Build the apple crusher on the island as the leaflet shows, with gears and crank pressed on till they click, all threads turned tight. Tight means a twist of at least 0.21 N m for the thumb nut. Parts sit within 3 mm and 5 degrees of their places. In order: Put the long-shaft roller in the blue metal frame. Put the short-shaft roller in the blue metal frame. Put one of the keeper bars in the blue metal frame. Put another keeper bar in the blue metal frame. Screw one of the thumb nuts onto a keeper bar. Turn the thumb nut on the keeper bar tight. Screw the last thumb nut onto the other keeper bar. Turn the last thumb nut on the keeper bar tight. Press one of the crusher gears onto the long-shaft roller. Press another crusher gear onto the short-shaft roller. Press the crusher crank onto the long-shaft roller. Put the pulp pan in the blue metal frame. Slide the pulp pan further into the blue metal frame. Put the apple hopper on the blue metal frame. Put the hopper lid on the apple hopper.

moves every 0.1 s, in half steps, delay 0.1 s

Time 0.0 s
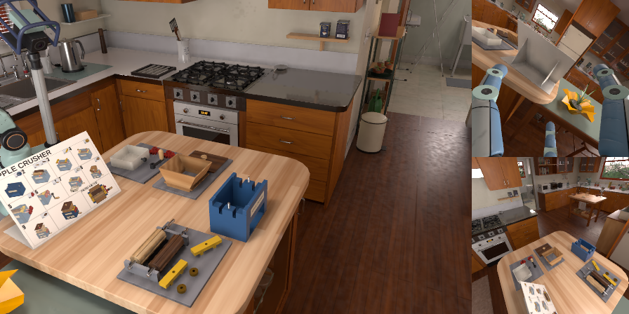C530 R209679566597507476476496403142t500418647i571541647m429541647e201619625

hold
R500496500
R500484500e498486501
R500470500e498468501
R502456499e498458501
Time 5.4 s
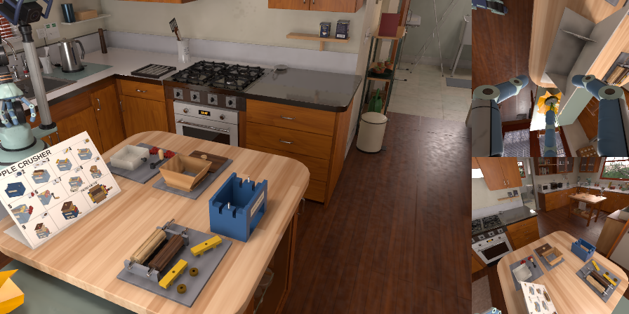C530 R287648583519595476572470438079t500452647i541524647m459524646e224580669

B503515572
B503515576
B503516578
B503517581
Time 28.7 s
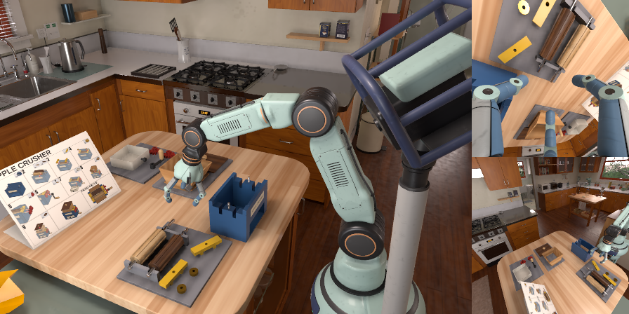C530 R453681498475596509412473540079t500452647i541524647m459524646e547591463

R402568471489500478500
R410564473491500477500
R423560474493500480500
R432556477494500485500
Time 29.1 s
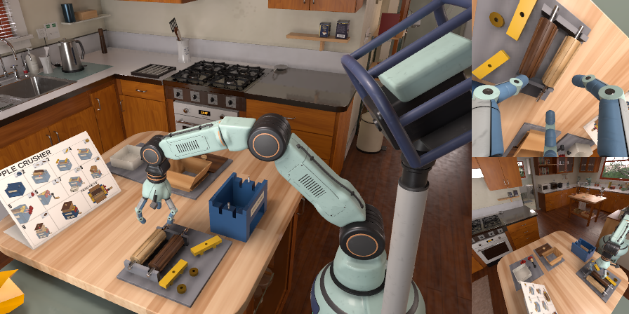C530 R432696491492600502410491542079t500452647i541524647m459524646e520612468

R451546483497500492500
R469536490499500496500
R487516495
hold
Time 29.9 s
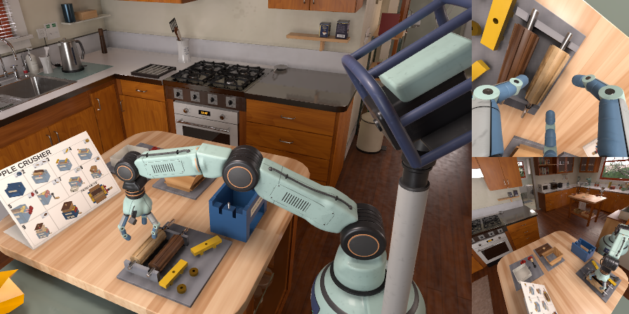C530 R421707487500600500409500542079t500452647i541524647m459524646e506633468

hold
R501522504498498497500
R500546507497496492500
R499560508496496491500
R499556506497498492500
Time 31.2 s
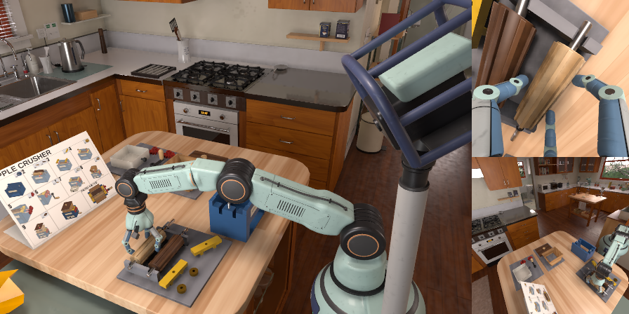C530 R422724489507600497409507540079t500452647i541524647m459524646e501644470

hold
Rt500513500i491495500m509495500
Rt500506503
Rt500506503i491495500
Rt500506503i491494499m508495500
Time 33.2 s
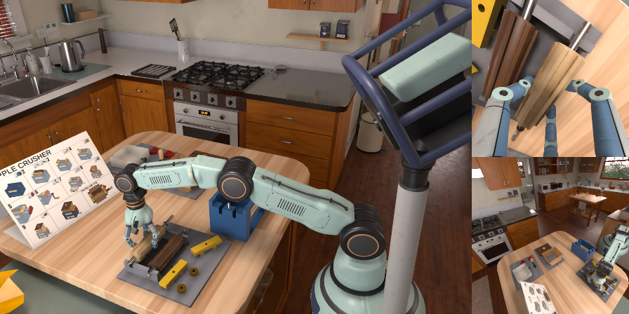C530 R422718489507600497409507540053t500461652i527518647m472518648e502643470

R520406511
R535394519
R556396531501500502500
R571414538505500507500
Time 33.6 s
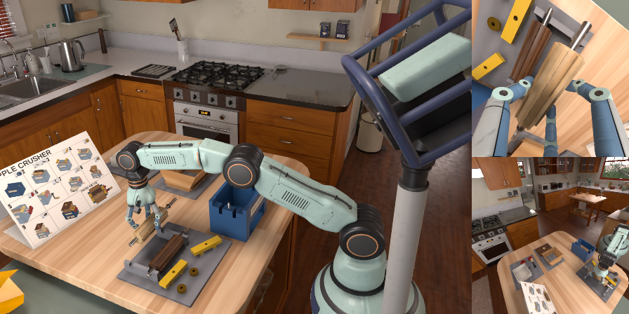C530 R429695493505600498409506540053t500461652i527518647m472518648e510626471

R576434539506500513500
R579448540507500517500
R587460544511500522500
R595468545511500522500
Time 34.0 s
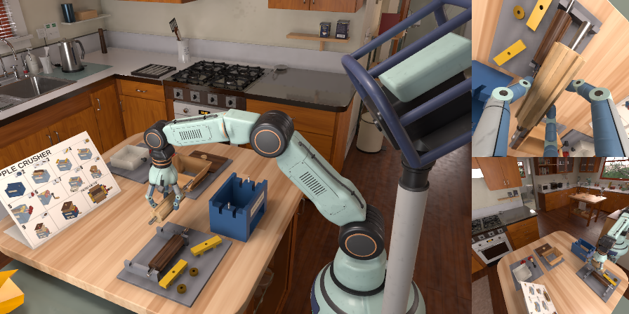C530 R443685501494600502409494540053t500461652i527517647m472517648e525608471

R607476547509500513500
R614482552506500501500
R614492552496502481500
R614498552487502460500
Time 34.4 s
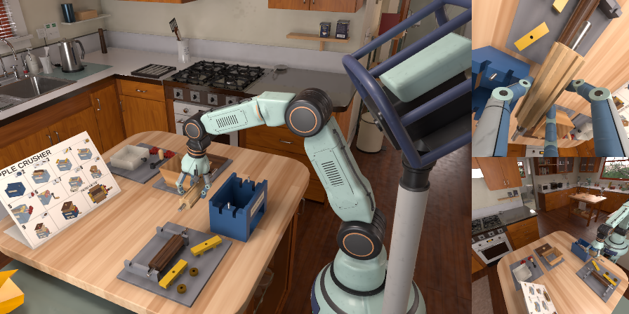C530 R470680513490599507409488540053t500461652i527517647m472517648e549591468

R608508549479502446500
R605516549474502438500
R594522544474502445500
R580524534478502459500
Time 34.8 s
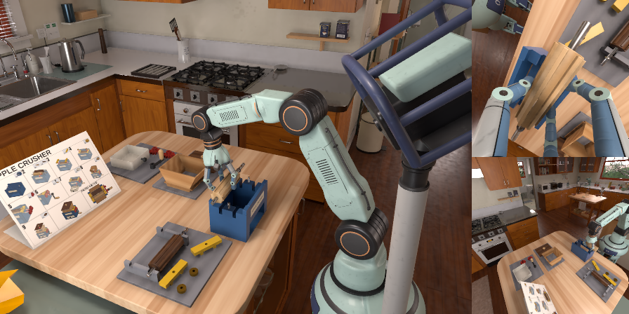C530 R493683522528595489413530539053t500461652i527517647m472517648e543597479

R559524522486502476500
R535522512494502487500
R516514506
hold
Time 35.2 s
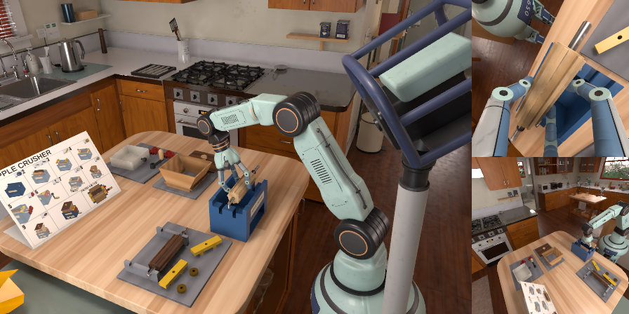C530 R503688525538591483417542538053t500461652i527517647m472517648e542599483

hold
hold
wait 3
R504508509502500496500
R508518521504500492500
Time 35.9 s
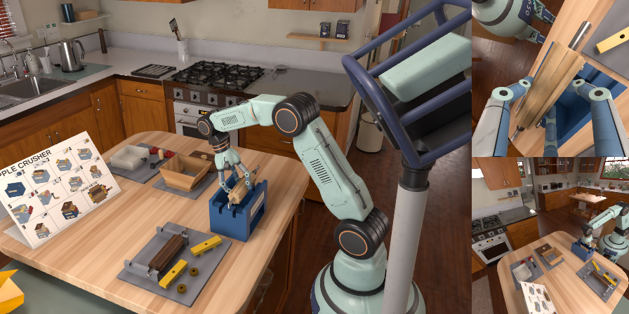C530 R503688525538591483418542538053t500461652i527517647m472517648e541599483

R508522529505498489500
R507522527506498491500
R506518523507500493500
R507514517507500493500
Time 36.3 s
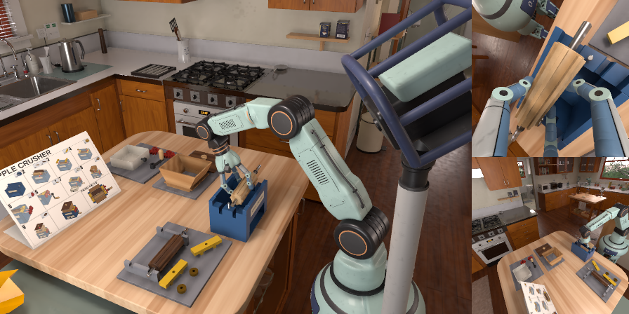C530 R505693531545589487420546539053t500461652i527517648m472517648e538604487

R505508511
hold
hold
hold
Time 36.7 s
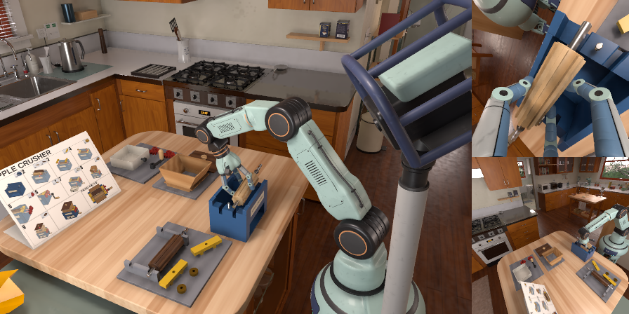C530 R506695533547588489421547540053t500461652i527517648m472517648e537604488

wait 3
R500500500
R498504501
R498508501499502498500
R500508500
R500508500
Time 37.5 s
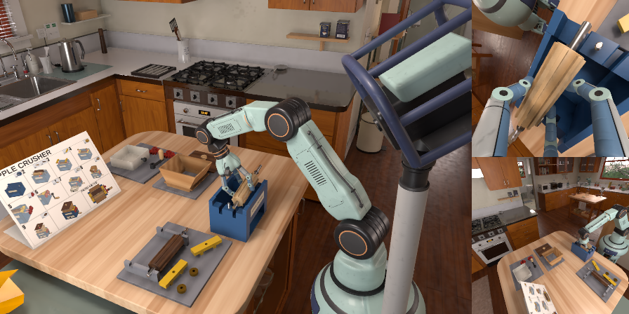C530 R506696533547587488422548540053t500461652i527517648m472517648e537605488

R498506497
R498506497498500501500
R499508496
R500510497
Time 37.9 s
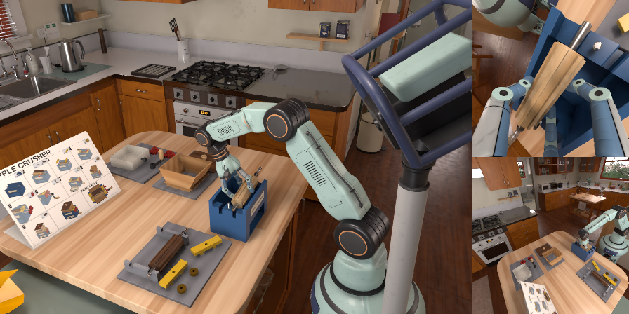C530 R505698533547587488422548540053t500461652i527517648m472517648e536606489

R500508500496500501500
R498508501494500502500
R500508503492500503500
R501508502492500503500
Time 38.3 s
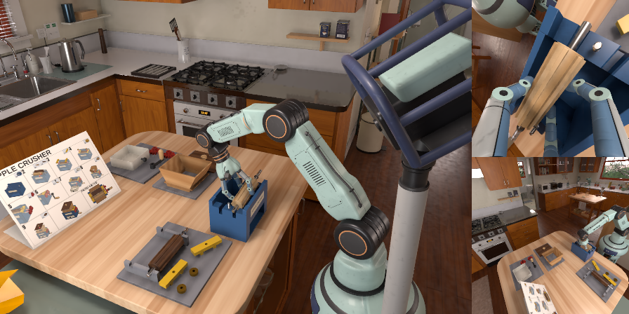C530 R505700533546588485421548539053t500461652i527517648m472517648e536607490

R501508502492500503500
R501508502495500503500
R500508500
R502508499
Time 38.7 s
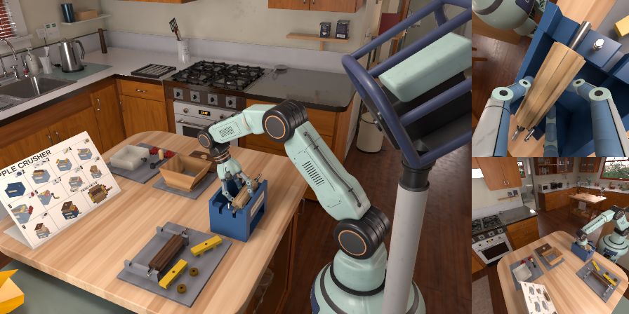C530 R505702533544588481420548536053t500461652i527517647m473517648e536608492

R500510500
R500510500
R500510500
R500508500
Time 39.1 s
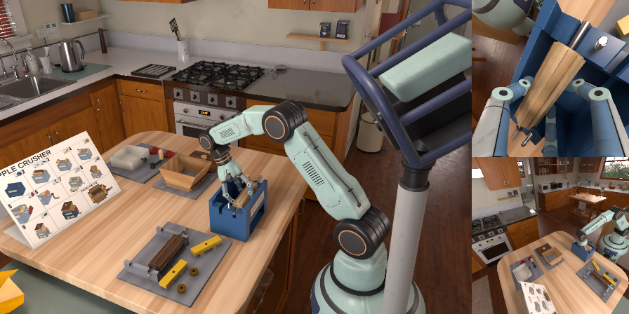C530 R506705533543588480420548536053t500461652i527517648m472517648e535609492

R500508500
R500508500
R500508500
R500506500
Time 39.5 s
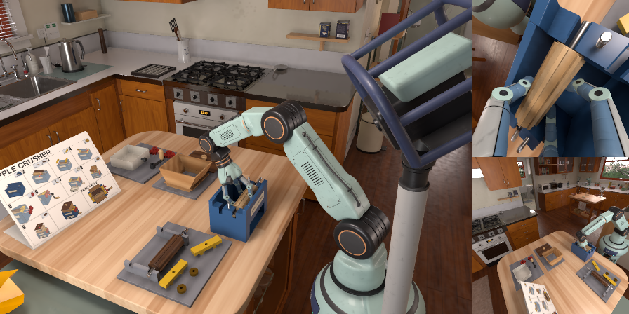C530 R506707533543588480420548536053t500461652i527517648m472517648e535610493

hold
hold
Rt500501500i510506501m490506501
Rt500501500i511506501m489506501
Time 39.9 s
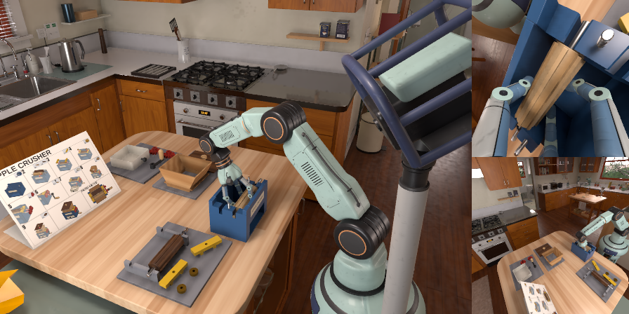C530 R506708533543588480420548536053t500461652i527517647m472517648e534610493

Rt500501500i512507502m488507502
R499502498t500501500i511506500m489506500
hold
R500502500i504502499m496502499
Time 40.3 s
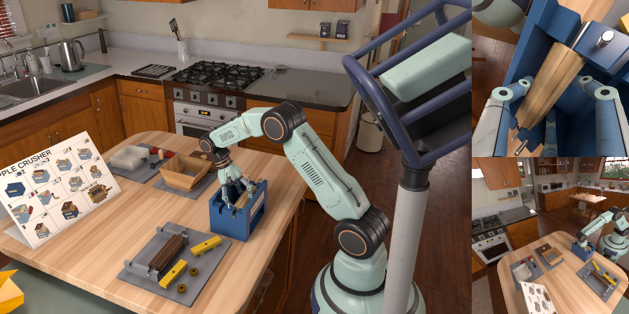C530 R506708533544588481420548536075t500460653i541525649m458525649e534610493

Rt500501500i501500499m499500499
hold
Ri499500500m501500500
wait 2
R496492501
R491482504
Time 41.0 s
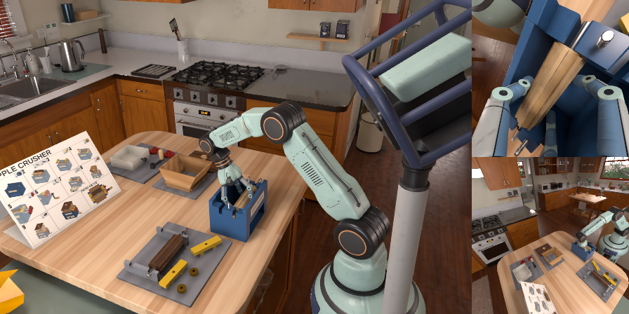C530 R506707533544588480420548536076t500460653i542525648m458526648e534610493

R487474506t500501500
R485468506
R482452505
R476434500502500503500i501500499m499500499
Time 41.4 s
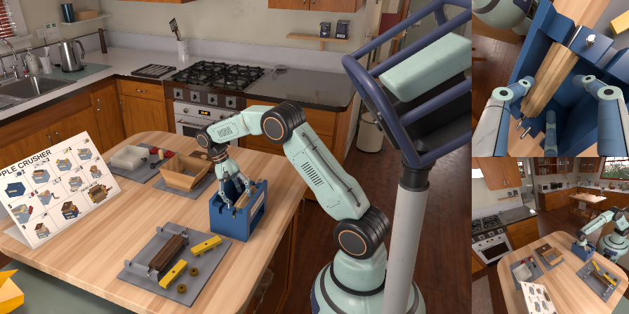C530 R502700534543588481420548536075t500461653i542525648m458526648e534609492

R463422482510498510500
R451422461517496520500i502500499
R438440443522496536500m499500499
R430464432529496548500
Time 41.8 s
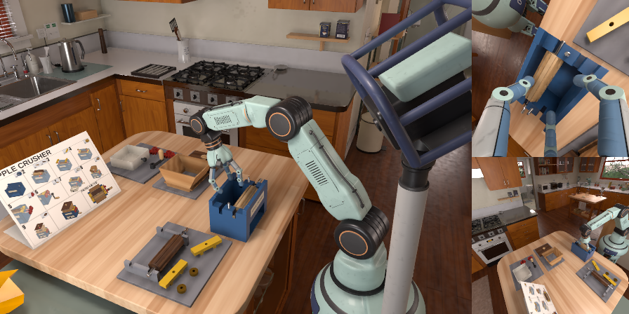C530 R491685527529595492413530539076t500461653i543525647m457526647e540600482

R422482423527496552500
R414494416521496551500
R413508414512498538500
R413518414504498524500
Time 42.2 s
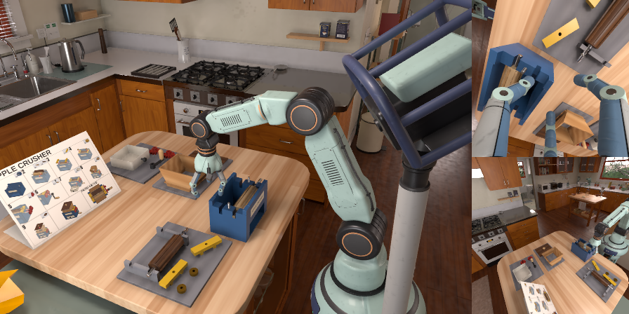C530 R475683513498600508408495539077t500461653i543525647m457526647e548591470

R414528416498500511500
R415534413497500502500
R420542414497500502500
R427550417496500505500
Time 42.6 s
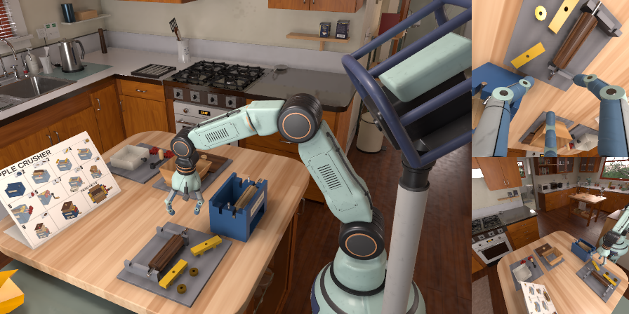C530 R454690492491599508409489539077t500461653i543525647m457526647e538596464

R442556431497500510500
R455558446498500511500
R474548467499500508500
R489538484499500506500
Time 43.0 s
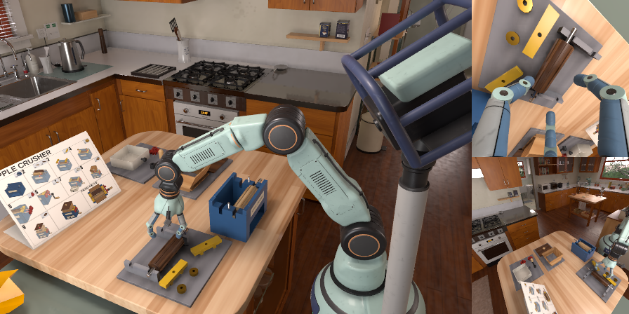C530 R444702480486599507409484539077t500461653i543525647m457526647e530601461

R497520495
hold
R500500500
hold
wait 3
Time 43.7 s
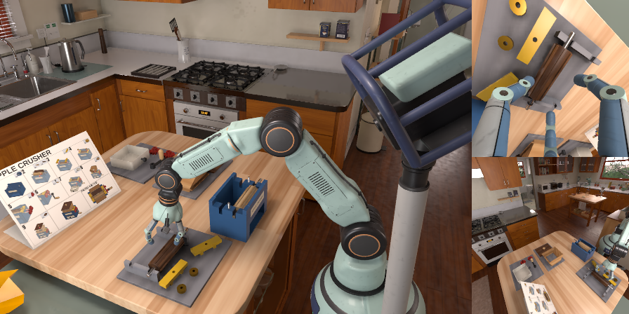C530 R443704479484598507410483539077t500461653i543525647m457526647e529601461

R497522502t500493494i496497500m504497500
R492544503t500491494i498499500m502498500
R489556505m501499500
R491554504500502500500
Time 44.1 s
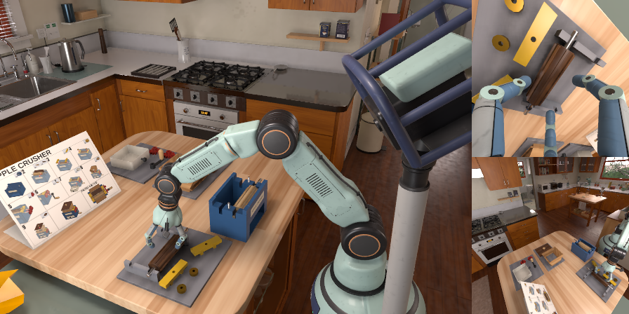C530 R442712480484599507410483539079t500453647i541524647m459524647e526605461

R492542503
R495528503
R497520502
R498516501
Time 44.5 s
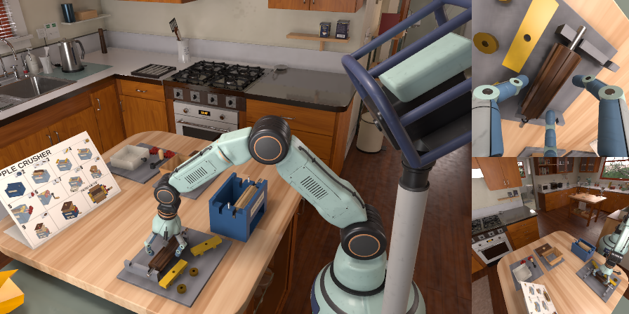C530 R441719480484599507410483540080t500452647i541524647m458524647e523608462

R497510500
hold
R500500500
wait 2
Rt500520500i486492500m513492500
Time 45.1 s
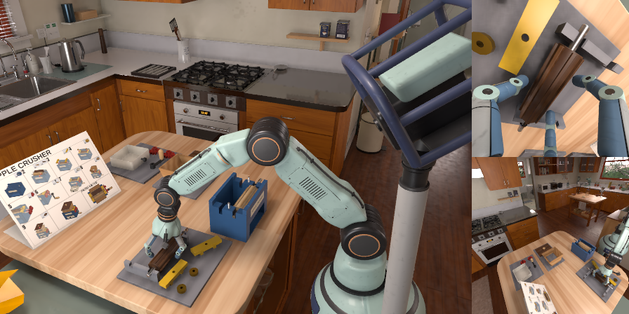C530 R441720480484598507410483540080t500452647i541524647m458524647e522609462

Rt500514503i487492500m512493501
Rt500514503i487492500m512493501
Rt500515501i488492499m512493500
Rt500517500i488492500m512493500
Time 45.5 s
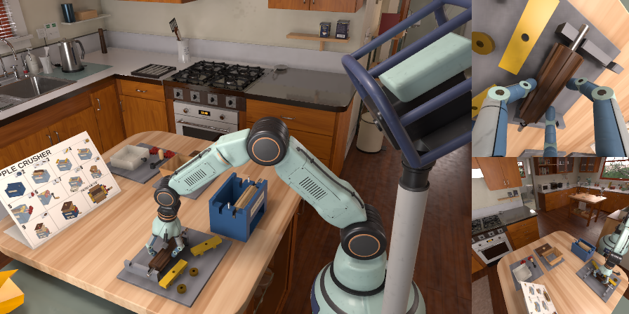C530 R441720480484598507410483540054t500466649i530518647m468518648e522609462

Rt500519498i489491499m512492499
Rt500521496i489488498m512491498
Rm509490498
hold
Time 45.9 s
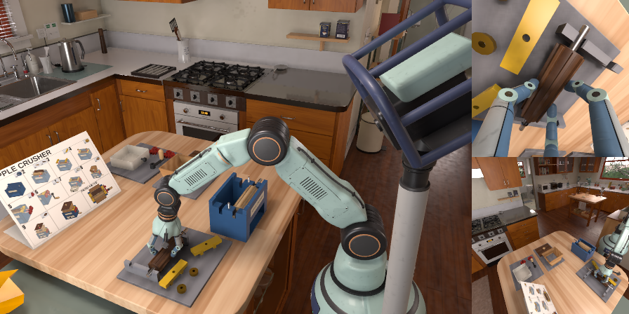C530 R441720480484599507410483540046t500470652i526519649m474519649e522609462

Ri492487497m506490498
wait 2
R498496501
R498486501
R498474501
R500462500
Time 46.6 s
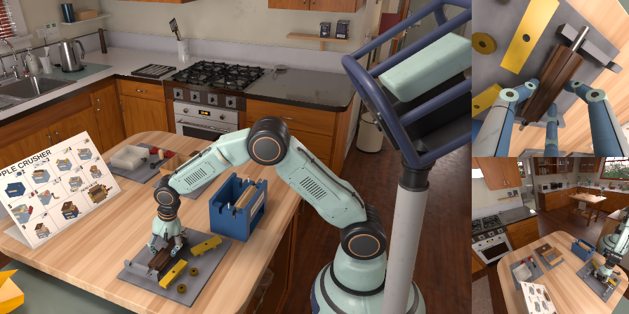C530 R441719480485599507410483540046t500470653i525518650m474519650e522608462

R502442503
R506422505
R517396517
R530386533500500503500
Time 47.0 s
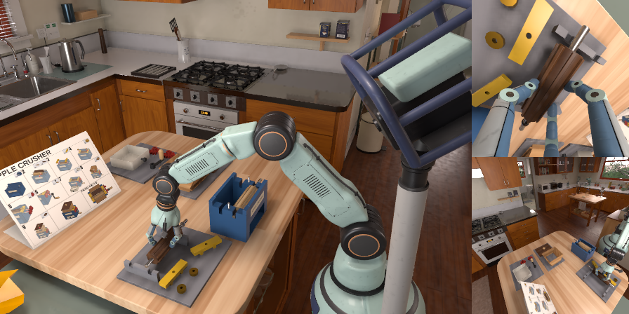C530 R441705481484598507410483540046t500471653i525519650m474519650e529601462

R548388552500500507500
R564402567501500509500
R575426579504500509500
R584446585506500508500
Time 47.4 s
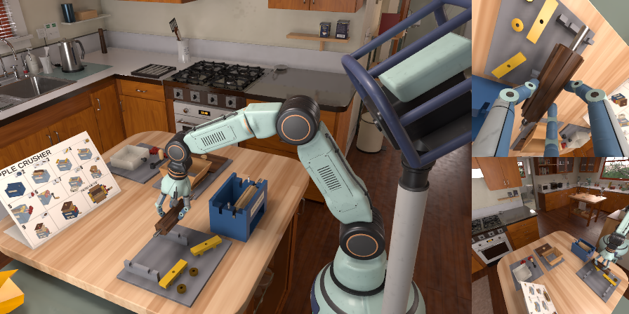C530 R451685491480598507411478540046t500471653i525519650m474519650e542593463

R591464588505502504500
R596478591506502501500
R596494591503500498500
R598504590499500496500
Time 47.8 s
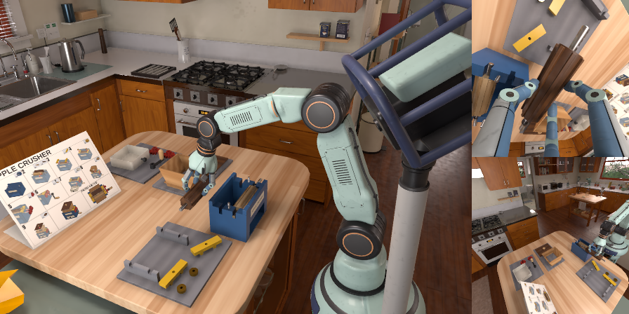C530 R470676510475596511412473540046t500471653i525519650m474519650e558586464

R588516577
R576524564
R555526544
R533524526
